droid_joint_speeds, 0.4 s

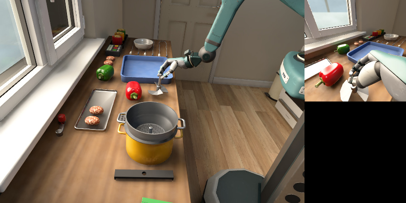R joints -4 51 117 -44 59, 644 77 117, 45 55 -71, 77 -63 0, 6, tips 14 34 125, 21 57 126, 4 55 125. Torso joints 767. Base. Camera 342 959 583, 30 -78 -56, -91 -40 7

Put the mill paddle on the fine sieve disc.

[-0.30, -0.37, 0.22, 0.15, -0.02, 1.00, 0.000, 0.003, -0.002, -0.001, -0.004, -0.002, 0.000, -0.004, -0.002, 0.000, 0.000, 0.000, 0.000]
